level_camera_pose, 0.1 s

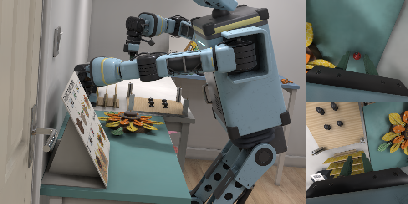R -62 385 2326, 0 100 0, 7 0 -100, 28. L -235 572 1976, 0 100 0, -100 0 -1, 42. Base. Camera 587, 2 22 97, 99 -11 0
R485596831500600500507500400028 L441643744500600500400500499042 B500500500

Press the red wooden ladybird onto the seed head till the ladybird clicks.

L441643744500600500400500500010
